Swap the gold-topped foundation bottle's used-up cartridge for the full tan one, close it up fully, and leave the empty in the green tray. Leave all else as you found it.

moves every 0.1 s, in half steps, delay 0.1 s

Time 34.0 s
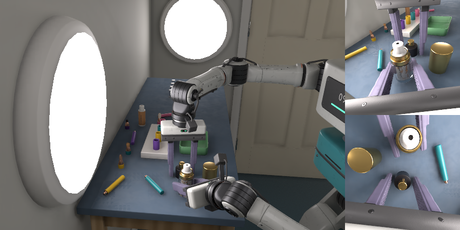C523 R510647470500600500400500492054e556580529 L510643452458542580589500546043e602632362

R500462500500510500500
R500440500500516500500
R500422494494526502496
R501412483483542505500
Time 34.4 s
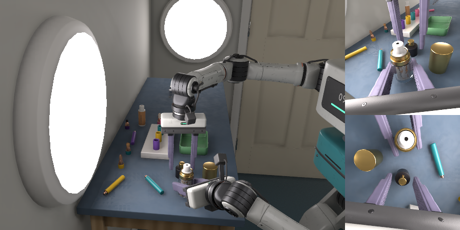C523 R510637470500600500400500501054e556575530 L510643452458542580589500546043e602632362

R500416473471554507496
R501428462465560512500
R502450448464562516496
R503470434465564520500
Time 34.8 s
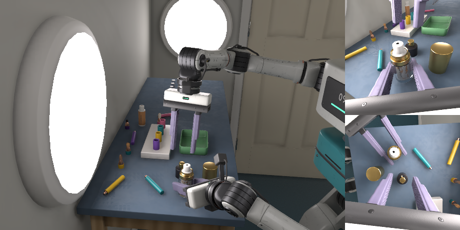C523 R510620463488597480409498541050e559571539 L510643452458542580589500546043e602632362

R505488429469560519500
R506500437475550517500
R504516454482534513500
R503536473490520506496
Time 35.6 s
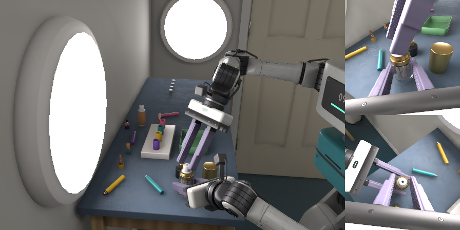C523 R512625447461587469438500578037e558576539 L510643452458542580589500546043e602632362

hold
R500500500500500500496
hold
R501500502500500500496
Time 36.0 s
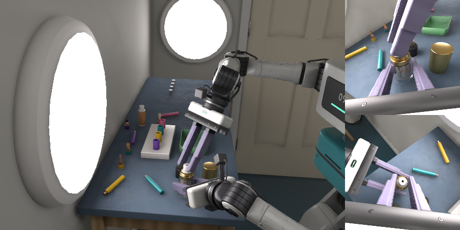C523 R512626447461587469438500578029e558577540 L510643452458542580589500546043e602632362

hold
R500500500500500500496
hold
R500500500500500500496
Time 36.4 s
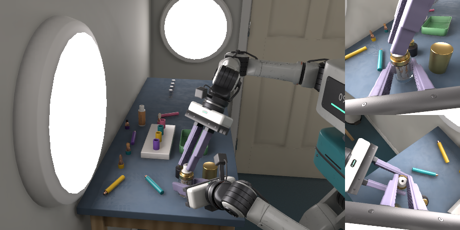C523 R512626447461587469438500578021e558577540 L510643452458542580589500546043e602632362

hold
R500500500500500500496
hold
R500500500500500500496
R500500500500500500505
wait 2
R500488500
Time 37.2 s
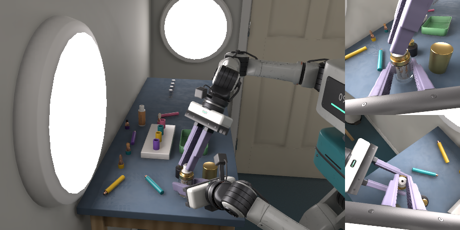C523 R512626447461587469438500578019e558577540 L510643452458542580589500546043e602632362

R500472500
R500450500
R500434500
R500424500
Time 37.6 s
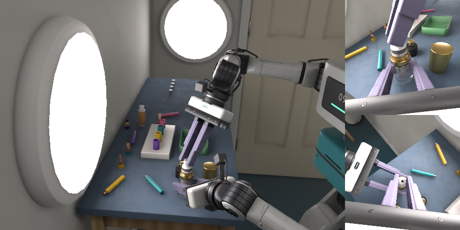C523 R512618447461587469438500578019e559572539 L510643452458542580589500546043e602632362

R501422502
R503434513500502500500
R505452530500506500500
R508474557500512500500
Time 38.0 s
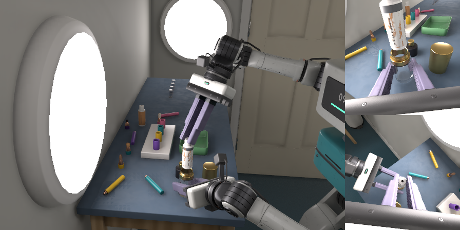C523 R512603449461587470439500579019e560565539 L510643452458542580589500546043e602632362

R513492582500518500500
R516502597500522500500
R519502606502524499500
R520502608502524499500
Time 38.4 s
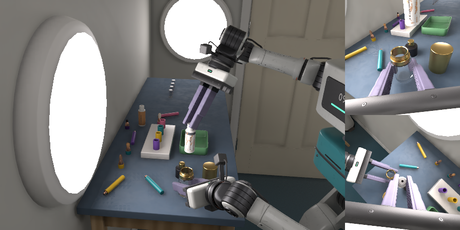C523 R515601467456586475450500587019e566566555 L510643452458542580589500546043e602632362

R520502608502522499500
R517502607502522499500e552506571
R518504609502524499500e558504569
R520502608502524499500
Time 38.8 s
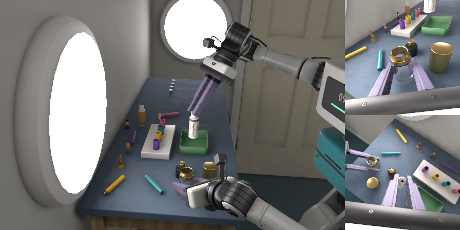C523 R519602491453586483466500594019e577568571 L510643452458542580589500546043e602632362

R519504606502524499500
R516516597500522500500
R516532585500518500500
R510548560502512499500
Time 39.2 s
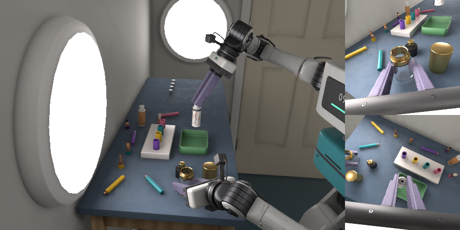C523 R522604513450586491482500598019e591572583 L511643452458542580589500546043e602632362

R506560534502508499500
R502552514
R501534504
R502516499
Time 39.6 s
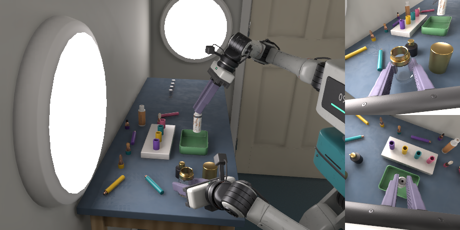C523 R524615520450587494487500599019e595576586 L510643452458542580589500546043e602632362

hold
hold
R500510500
R500522500
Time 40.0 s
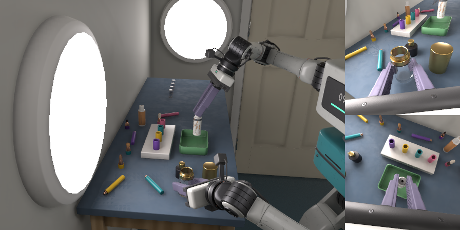C523 R524617520450587494487500599019e595576586 L510643452458542580589500546043e602632362

R500538500
R498544501
R500538500
R502526499
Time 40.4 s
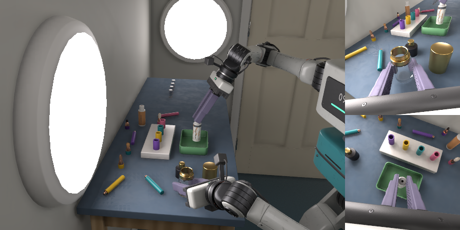C523 R524625520451587494487500599019e597579587 L510643452458542580589500546043e602632362

R500512500
hold
hold
R500500500500500500523
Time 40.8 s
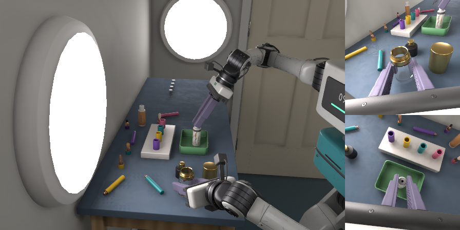C523 R524627520450587494487500599019e597579587 L510643452458542580589500546043e602632362

hold
hold
hold
hold
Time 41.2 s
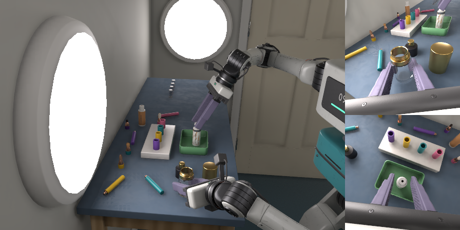C523 R524627520450587494487500599042e597579587 L510643452458542580589500546043e602632362

hold
R500494500
R500482500
R498466501
R494450505500502500500e493482495
R482452516500504500504e495484497
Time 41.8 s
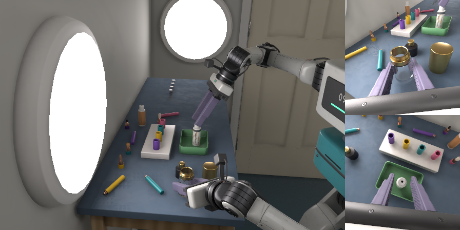C523 R523622520450587494487500599042e596577586 L510643452458542580589500546043e602632362

R464470529500504500500e495492497
R443488544500506500500e495498497
R427498556500510503500e495498497
R419504563500512503500
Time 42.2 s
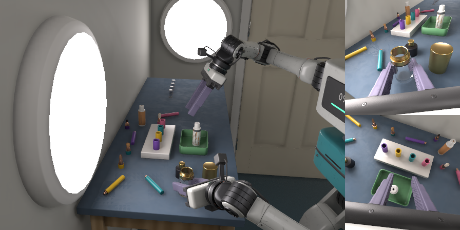C523 R514616527450587496492500600046e595576585 L510643452458542580589500546043e602633362

R416504565500512503500
R415504567501512504500
R415504570501512504500
R416504568501510504500
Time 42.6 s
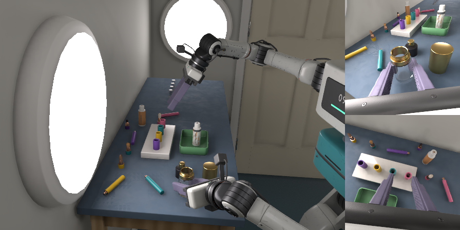C523 R495617542449586500501500600046e590577582 L511643452458542580589500546043e602633362

R415504567501510504500
R419504563501512504500
R428502558501510504500
R443502544501508502500
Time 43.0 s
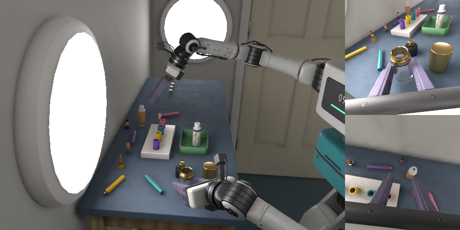C523 R478618555448585504508500600046e582577576 L510643452458542580589500546043e602633362

R461502529501506502500
R479500516
R492500507
hold
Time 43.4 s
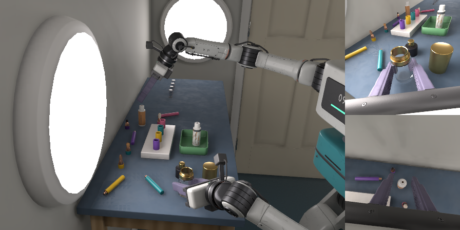C523 R471618561447585506512500599046e578577573 L510643452458542580589500546043e602633362

hold
hold
R500510503500500500496
R500520503
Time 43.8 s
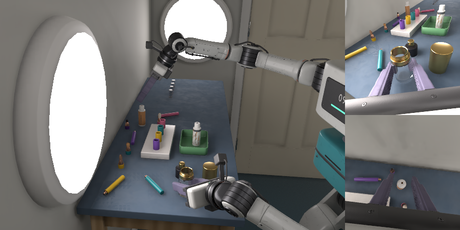C523 R471619561447585506512500599046e578577573 L510643452458542580589500546043e602633362

R500534503500500500496
R498542501501502502496
R498536501
R500522500498500501500
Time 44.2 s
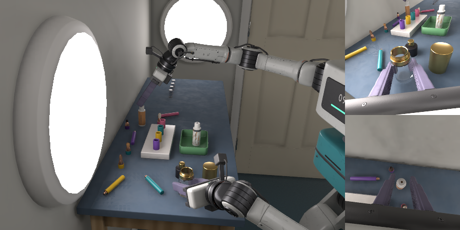C523 R470626562447584507513499599037e579580574 L510643452458542580589500546043e602633362

R502510499
hold
hold
R498498501500500500496
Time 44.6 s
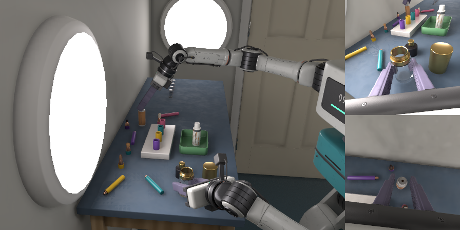C523 R470628561446584506512500599037e579580574 L510643452458542580589500546043e602633362

hold
R500498500500500500496
hold
R500500500500500500496
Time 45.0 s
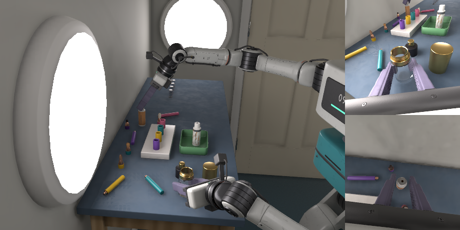C523 R470628562446584506512500599033e579580574 L510643452458542580589500546043e602633362

hold
R500500500500500500496
hold
R500500500500500500496
